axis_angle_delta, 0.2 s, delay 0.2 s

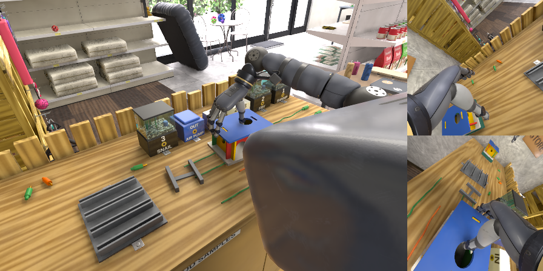R 586 -300 92, -1 0 -100, 8 100 0, 86, tips 15 -1 125, 21 100 126, 4 100 126, -12 99 121, -28 97 106. L 580 340 250, 0 0 -100, -100 0 0, 96, tips 15 12 123, 21 -106 124, 4 -106 125, -13 -107 122, -28 -104 102. Camera 91 129 501, 69 -46 -56, -57 -82 -3

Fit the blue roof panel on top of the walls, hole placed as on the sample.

right position: 0.0 0.0 0.8; rotation: 0.90 -0.44 0.00 0.7; gripper: 7.1; thumb: 0.0 1.0 0.1; index: 0.0 -0.5 0.1; middle: 0.0 -0.2 0.0; ring: 0.0 -0.3 0.0; little: 0.0 0.0 0.1
left position: 0.0 0.0 0.0
